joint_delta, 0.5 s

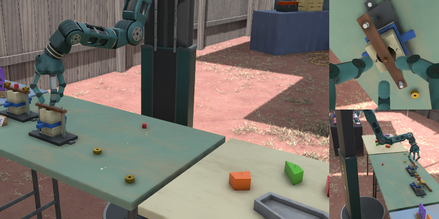R joints 21 18 85 -32 -75 -126, 487 -220 143, 6 -2 -100, -29 96 -4, 38, tips 0 -27 152, 24 14 153, -24 14 153. Torso joints 825. Base. Camera 1579 560 555, -90 -30 -32, -33 95 2

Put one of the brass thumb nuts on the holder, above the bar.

R374343610460733529501t500499500i500500500m500500500 B500500500
